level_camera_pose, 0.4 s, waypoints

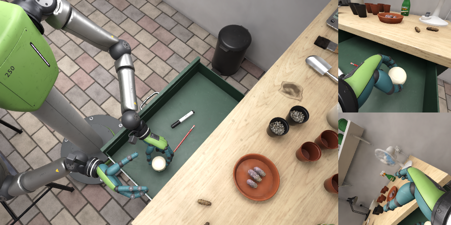R -104 791 123, 95 -10 30, 30 1 -95, 96, tips 15 -10 123, 21 101 126, 4 103 125, -13 104 122, -28 103 103. L -54 1038 204, 0 77 -64, -100 0 -1, 54, tips 15 -11 125, 24 -81 125, 6 -81 125, -10 -43 56, -22 -41 51. Camera 1124, -1 92 38, 100 1 0
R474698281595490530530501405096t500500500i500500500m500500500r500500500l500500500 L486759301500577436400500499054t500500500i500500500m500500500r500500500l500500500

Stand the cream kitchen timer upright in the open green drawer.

Ri500502500 L486767301501577436400500499040t503463491i497519496m500519494
